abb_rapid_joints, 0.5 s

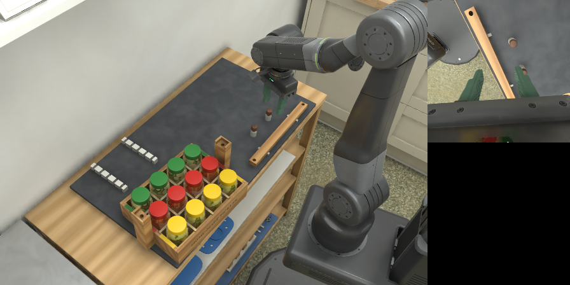R joints 27 15 104 0 61 -87, 350 -217 171, 0 1 -100, 87 -50 0, 50. Torso joints 426. Base. Camera 158 679 1056, 25 -59 -77, -91 -42 3
MoveAbsJ [26.7,15.4,103.7,0.5,60.8,-87.0], vmax, fine, tool0;
g_MoveTo 50.4;
Set_torso [426.1];
Set_base [0.0,0.0,0.0];

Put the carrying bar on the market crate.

MoveAbsJ [44.1,23.5,98.2,-0.1,58.2,-119.1], vmax, fine, tool0;
Set_base [0.0,0.1,0.0];
